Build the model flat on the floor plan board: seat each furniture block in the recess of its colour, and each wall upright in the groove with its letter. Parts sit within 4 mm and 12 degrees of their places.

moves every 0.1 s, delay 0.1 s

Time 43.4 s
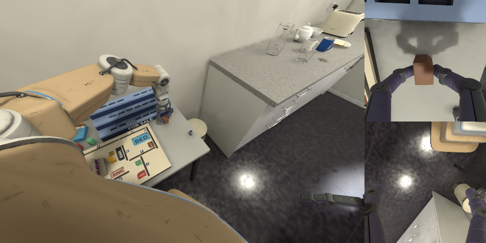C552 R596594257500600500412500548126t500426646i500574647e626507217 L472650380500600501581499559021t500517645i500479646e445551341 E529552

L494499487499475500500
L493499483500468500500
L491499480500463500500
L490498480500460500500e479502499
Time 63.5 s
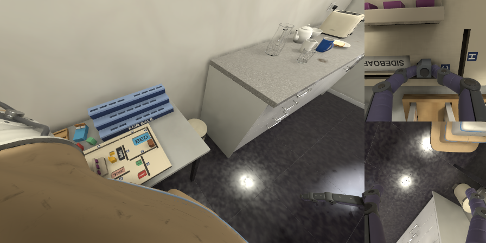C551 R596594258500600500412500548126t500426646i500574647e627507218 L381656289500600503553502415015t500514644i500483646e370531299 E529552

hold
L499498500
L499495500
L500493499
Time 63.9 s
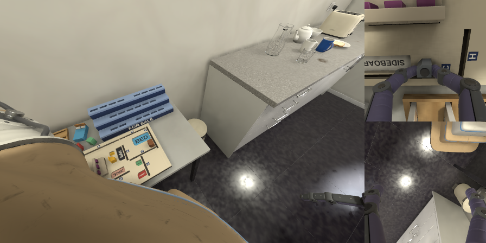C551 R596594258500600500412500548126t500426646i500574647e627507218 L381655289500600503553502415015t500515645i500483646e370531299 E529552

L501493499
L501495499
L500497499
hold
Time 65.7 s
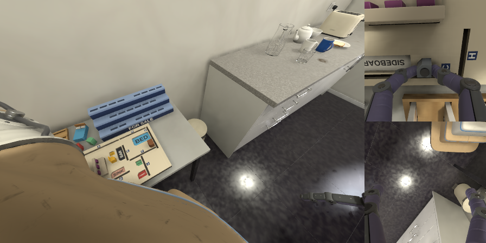C551 R596594258500600500412500548126t500426646i500574647e627507218 L381655289501600503553502415015t500515645i500483646e370530298 E529552

Lt500476488i500539476
hold
hold
L501500500499499500500
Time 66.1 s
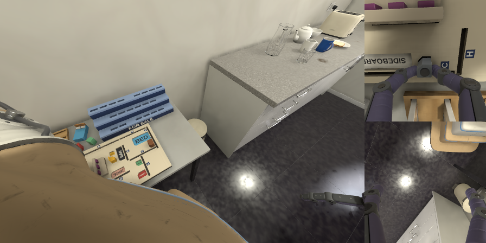C551 R596594258500600500412500548126t500426646i500574647e627507218 L381653289501600503553502415015t500515645i500483646e370529298 E529552

L502501500
L501502499499500501500
L500503499
L500503499
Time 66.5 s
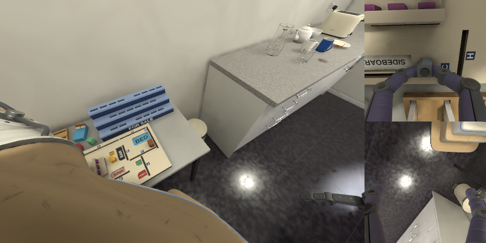C551 R596594258500600500412500548126t500426646i500574647e627507218 L381654289501600502553501415015t500515645i500483646e370529298 E529552

L501503498
hold
L500500499
hold
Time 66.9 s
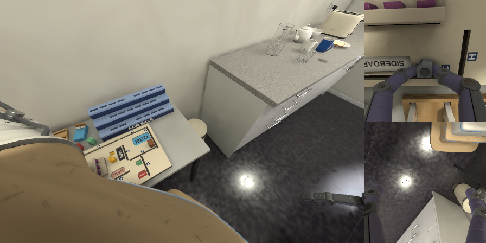C551 R596594258500600500412500548126t500426646i500574647e627507218 L381656289500600501553501415015t500515645i500483646e370531299 E529552

hold
Lt500487495i500522491
Lt500500499i500501500
Lt500502500i500498500
Lt500504500i500496500
Lt500503500i500496500
Lt500503500
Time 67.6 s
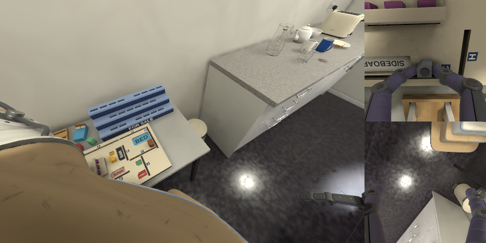C551 R596594258500600500412500548126t500426646i500574647e627507218 L381656289500600501553501415020t500518645i500481646e370531299 E529552

Lt500503500i500497500
Lt500503501
L500495499t500503501i500497501
L500488499i500497501
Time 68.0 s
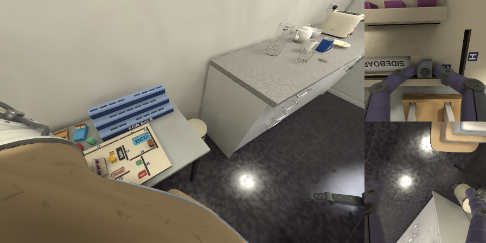C551 R596594258500600500412500548126t500426646i500574647e627507218 L381656289500600501553501415024t500520644i500479645e371531299 E529552

L500476499t500502501i500499501
L500463499t500502501
L501461499
L501469498
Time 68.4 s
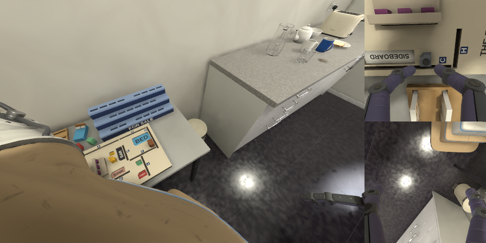C551 R596594258500600500412500548126t500426646i500574647e627507218 L381644289500600502553501415029t500523646i500477646e370521294 E529552

L500483498t500501500
L499493499
Li500499500
hold
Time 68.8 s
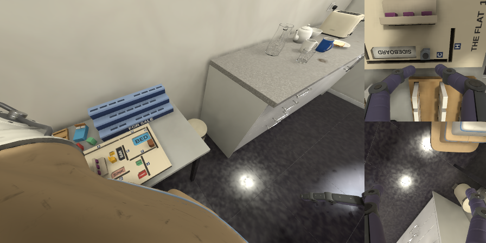C551 R596594258500600500412500548126t500426646i500574647e627507218 L381638289500600502553501415030t500524646i500477646e371512290 E529552

hold
B499501499
B495506498
B490512497
B484518495
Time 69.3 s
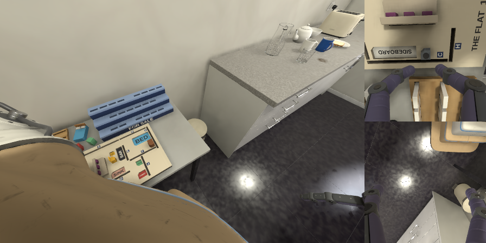C551 R596594258500600500412500548126t500426646i500574647e626507218 L381638289500600502553501415031t500524646i500476646e370512290 E529552

L498500499 B479524493
B475530492
B471535490
B468538489
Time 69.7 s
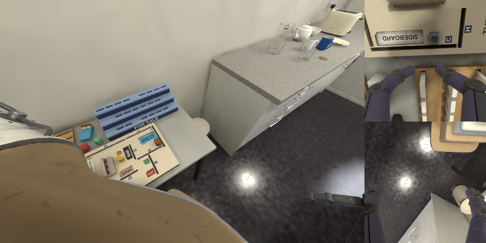C551 R596594258500600500412500548126t500426646i500574647e626507218 L381638289500600502553501415031t500524646i500476646e370512290 E529552

B467540489
B465542489
B464542488
B465541488
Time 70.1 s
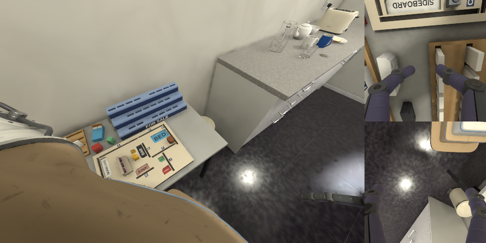C551 R596594258500600500412500548126t500426646i500574647e627507218 L381638289500600502553501415031t500524646i500476646e371512290 E529552

B466541489
B469537490
B471534490
B475530491
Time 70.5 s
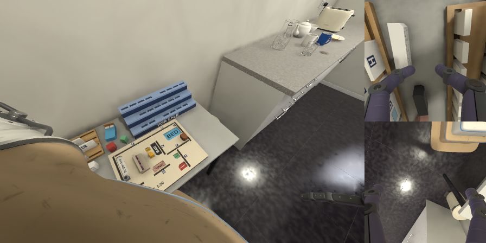C551 R597594258500600500412500548126t500426646i500574647e628507218 L382638290501600502553501415031t500524646i500476646e372512290 E529552

B480524493
B484519495
B489513497
B495506499
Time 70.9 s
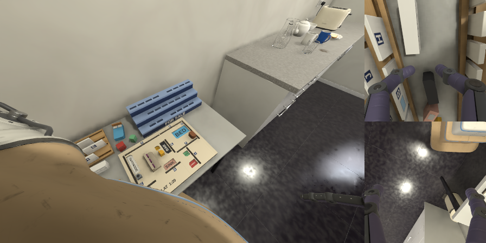C551 R597594258500600500412500548126t500426646i500574647e628507218 L382638289501600502553501415031t500524646i500476646e372512290 E529552

hold
hold
hold
hold
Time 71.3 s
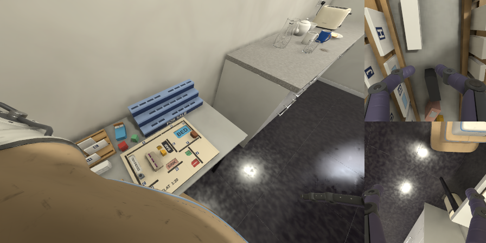C551 R597594258500600500412500548126t500426646i500574647e627507218 L381638289500600502553501415031t500524646i500476646e371512290 E529552

hold
hold
hold
L502498504500503500500t500503500i500498500
